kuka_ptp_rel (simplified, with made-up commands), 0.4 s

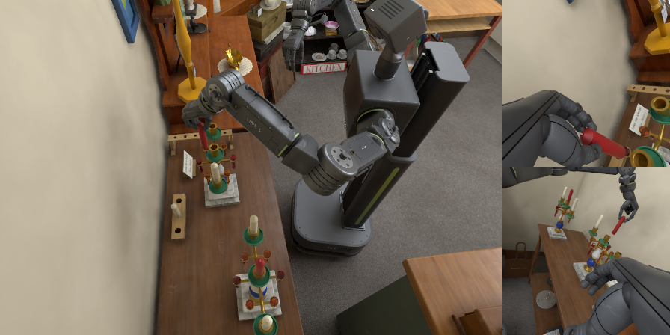R joints 139 70 -107 132 133 -57 6, 325 -122 332, -18 21 -96, 51 86 9, 50, tips 12 8 105, 20 71 106, 5 70 105, -9 34 55, -18 33 50. L joints 126 51 -102 82 99 -72 15, 589 273 377, 2 1 -100, -96 28 -2, 14, tips 13 -25 104, 20 -51 105, 6 -51 105, -9 -35 47, -18 -35 43. Torso joints 629. Base. Camera 376 803 951, 7 -58 -81, -99 -13 0

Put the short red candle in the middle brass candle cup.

R: PTP_REL {A1 -0.06, A2 0.07, A3 -0.04, A4 0.01, A5 -0.03, A6 0.00, A7 -0.08}
R: GRIP(49.9)
L: PTP_REL {A1 0.65, A2 1.88, A3 -0.36, A4 2.95, A5 0.86, A6 -0.30, A7 -0.34}
L: GRIP(0.0)
